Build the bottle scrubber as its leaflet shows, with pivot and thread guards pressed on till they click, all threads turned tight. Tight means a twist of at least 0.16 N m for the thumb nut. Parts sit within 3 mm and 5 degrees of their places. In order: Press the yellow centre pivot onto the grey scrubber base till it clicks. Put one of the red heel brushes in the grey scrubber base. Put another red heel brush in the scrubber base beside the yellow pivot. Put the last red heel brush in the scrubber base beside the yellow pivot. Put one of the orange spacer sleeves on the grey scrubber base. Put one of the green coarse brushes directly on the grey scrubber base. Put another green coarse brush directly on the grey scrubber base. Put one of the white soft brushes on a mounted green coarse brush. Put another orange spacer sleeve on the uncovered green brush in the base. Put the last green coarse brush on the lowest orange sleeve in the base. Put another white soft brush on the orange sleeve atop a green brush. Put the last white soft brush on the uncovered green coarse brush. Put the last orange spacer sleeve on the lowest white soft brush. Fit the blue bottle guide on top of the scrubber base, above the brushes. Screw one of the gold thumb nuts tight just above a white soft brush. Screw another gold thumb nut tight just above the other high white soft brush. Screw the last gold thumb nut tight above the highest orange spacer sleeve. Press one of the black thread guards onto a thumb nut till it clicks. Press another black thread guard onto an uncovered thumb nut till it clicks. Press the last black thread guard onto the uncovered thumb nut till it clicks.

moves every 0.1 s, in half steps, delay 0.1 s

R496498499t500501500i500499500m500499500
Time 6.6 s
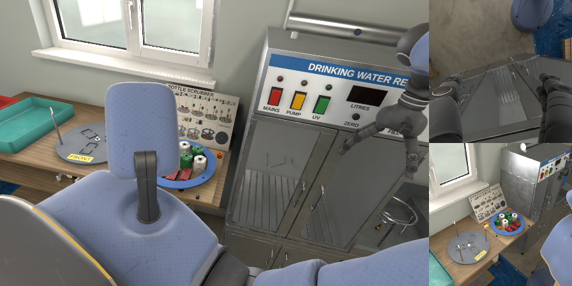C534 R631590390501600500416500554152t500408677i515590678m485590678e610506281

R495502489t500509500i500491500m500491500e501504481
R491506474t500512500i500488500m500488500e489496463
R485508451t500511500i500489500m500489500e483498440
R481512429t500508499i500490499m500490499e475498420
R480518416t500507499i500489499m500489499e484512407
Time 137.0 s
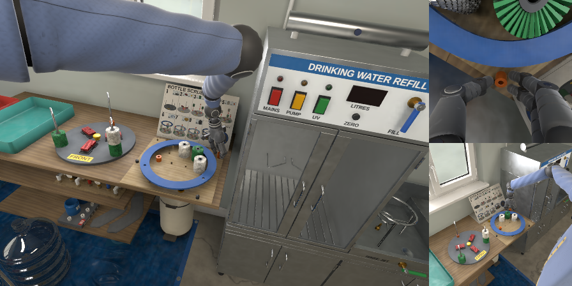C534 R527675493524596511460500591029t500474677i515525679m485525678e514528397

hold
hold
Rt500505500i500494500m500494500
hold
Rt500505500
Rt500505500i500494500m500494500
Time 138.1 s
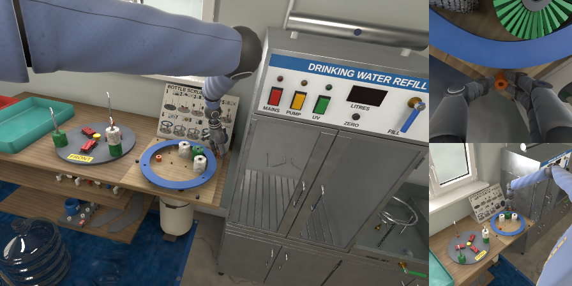C534 R527675493524596511459500591017t500479677i515517679m485519679e514528397

Rt500508497i500495498m500494498
hold
hold
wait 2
R498476499e502484501
R493452500e508470496
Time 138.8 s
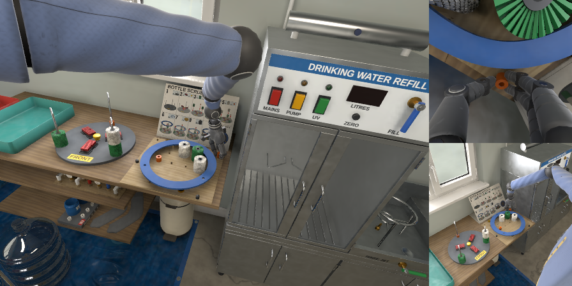C534 R527675493524596511459500591015t500480677i515517678m485519679e515527396

R471432507500496500500e509462494
R447426515500492500500t500508497i500494498m500493498
R423438525498490499500t500509496i500493497m500492497
R408458529498488499500t500510496i500492497
R399470531499488502500e470482537
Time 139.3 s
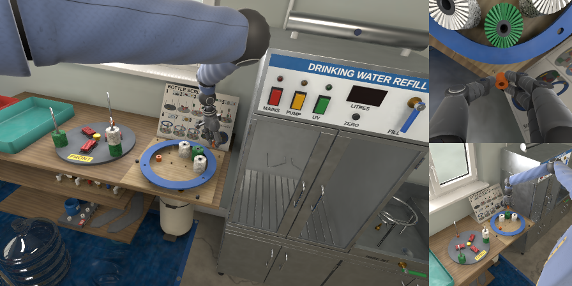C534 R514658498524596513453500588015t500481676i515517678m485518678e514518398

R400476529499488502500
R399476531498486499500
R399480531498486499500
R398478533500486500500e459492542
R398480530500486500500e455488545
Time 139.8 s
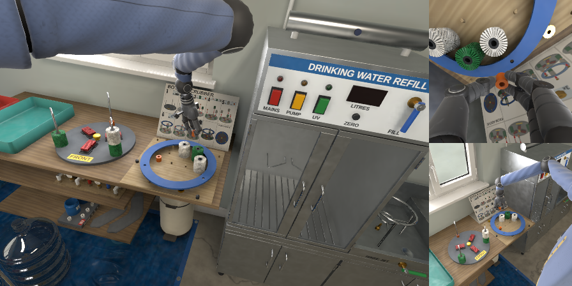C534 R486652507522596515442500582015t500481676i515517678m485518678e504515409

R399480531500486500500e454490543
R398478533500486500500e452492542
R399478531500486500500e449492543
R399480528500486500500
R399480528500486500500
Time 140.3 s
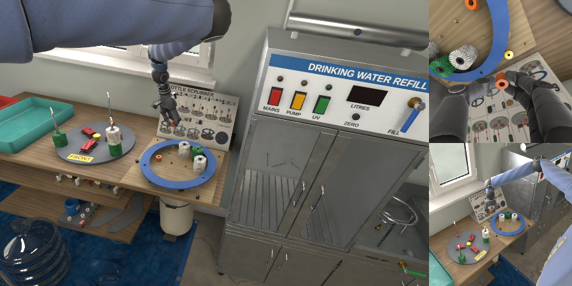C534 R458646516520596518432500573015t500481676i515517678m485518678e491513421

R398480530500486500500
R398478525500486500500
R397478520500486500500
R397478510502486501500
R393478500502486501500e444478532
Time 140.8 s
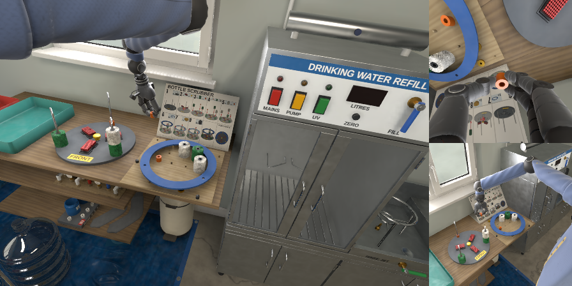C534 R430640524517596521423500563015t500481676i515517678m485518678e476512431

R394476489500486500500
R394474481500486500500
R399478470500486500500
R401478464500486500500
R404478459499486502500e462482517
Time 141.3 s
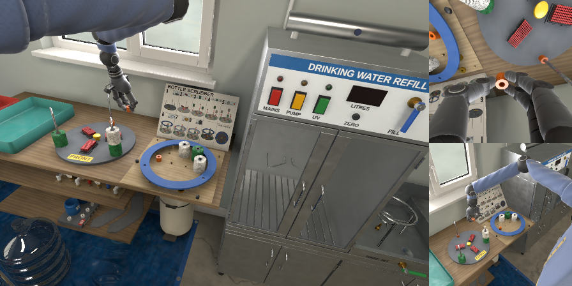C534 R402634519514596523415500552015t500481676i515517678m485518678e464508437

R402478455499486502500e455480520
R404476457500486500500e457482517
R402478455500486500500
R404478457498486499500
R404476457498486499500
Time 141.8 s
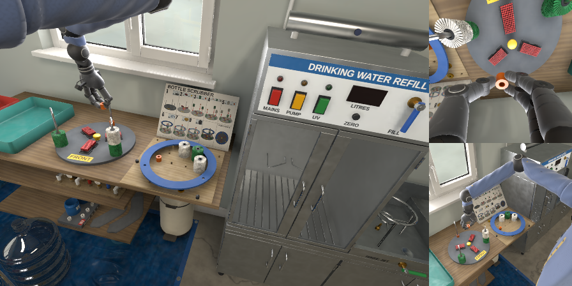C534 R375627508511596525408500540015t500481676i515517678m485518678e452503442

R402478455499486502500e442486518
R404478457499486502500
R404478457500486500500
R404480457500488500500
R404482457500488500500e431484513
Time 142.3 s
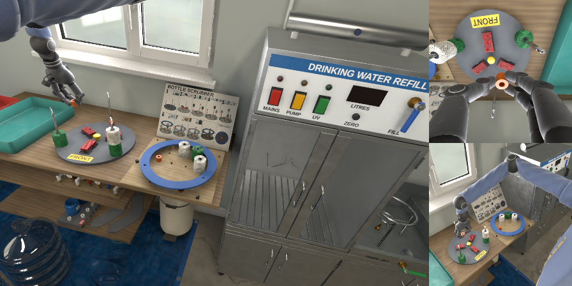C534 R348621496507596526404500527015t500481676i515517678m485518678e435500446

R412486459500488500500e423458511
R436496469500490500500e438462506
R464502483500494500500e464484503
R484506492e489506502
R495502497e497502501
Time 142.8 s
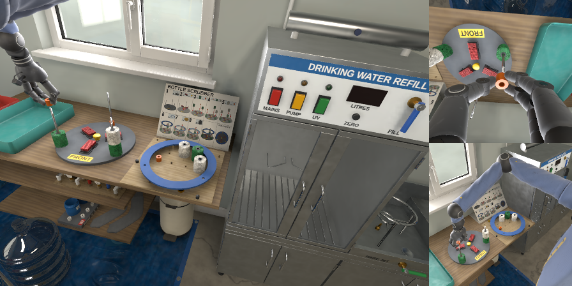C534 R331619488505596527402500519015t500481676i515517678m485518678e422494448

hold
hold
hold
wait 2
R499502497
hold
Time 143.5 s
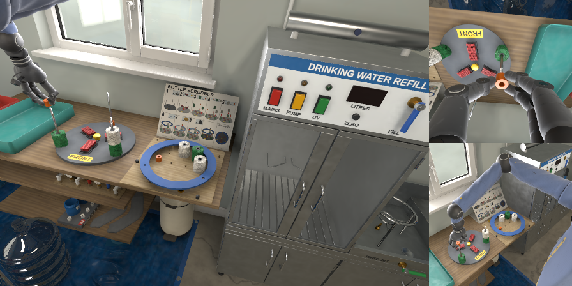C534 R330620488505596527402500519015t500481676i515517678m485518678e422493448

R499500497
hold
hold
R498504499498500499500
R497508501
R498510503499500502500
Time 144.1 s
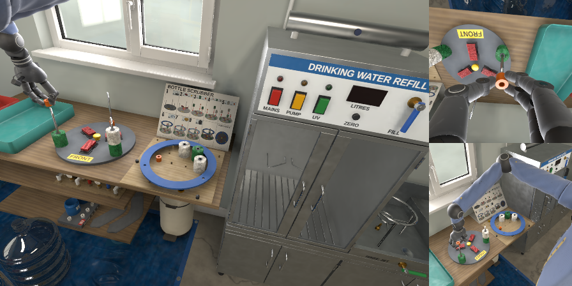C534 R331620488505596526402500519015t500481676i515517678m485518678e422494448

R498510503499500502500
R499510502
R497510498
R498510496
R499510497
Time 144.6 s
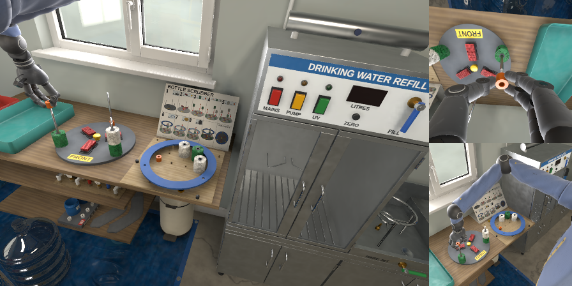C534 R331623489505597525402500519015t500481676i515517678m485518678e422496448

R498510499
R497510498
R497508498
R498508499
R499508497
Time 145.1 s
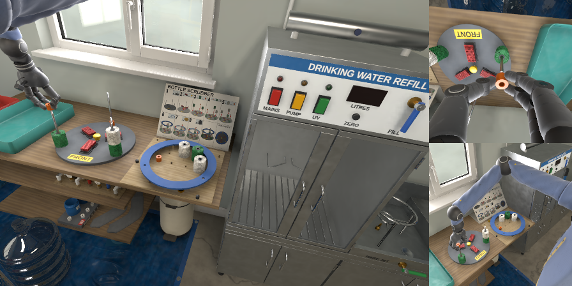C534 R331625489505597525402500519015t500481676i515517678m485518678e422498448

hold
hold
hold
R497516498503500499500
R498536496508500498500
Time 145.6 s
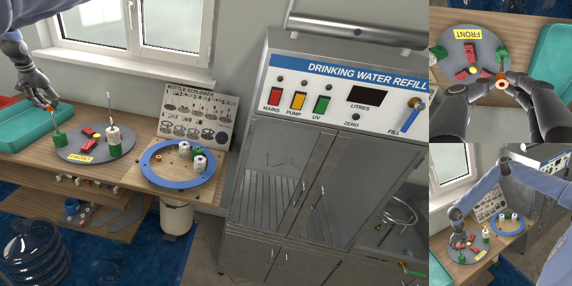C534 R331627489505596526402500519015t500481676i515517678m485518678e422499449

R498554496511500498500
R498564496513500499500e479536505
R498570496511500498500t500507498i500493497
R496570495508500498500t500506499i500494498m500494498
R498568496t500506498
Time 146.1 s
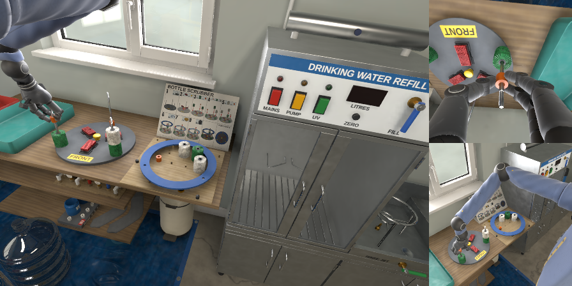C534 R331645489507594535402500519015t500480677i515517678m485518678e417510449

R498564496504500501500t500508497i500494498
R498548496t500509496m500493497e493530500
R499532497t500506498i500496498m500496498
R498514496t500502500i500499500m500498500
Rt500499500i500501500m500501500
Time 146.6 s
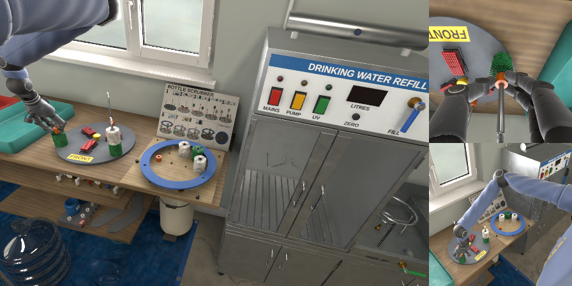C534 R331656489507593536402499520016t500479677i515517677m485518678e415518449

Rt500498500i500502500m500502500
Rt500497500i500504501m500503500
R498502499t500496500i500505501m500504500
Rt500493500i500510501m500507500
Rt500495500i500512501
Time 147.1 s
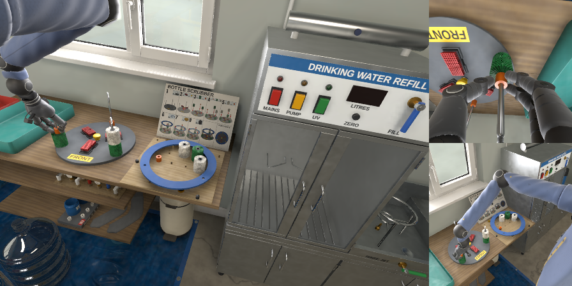C534 R331656489506593536402499519025t500474677i515519677m485523679e415518449

Rt500498500i500512501m500504500
Rt500500499i500510501
hold
Ri500500501
Ri500496500
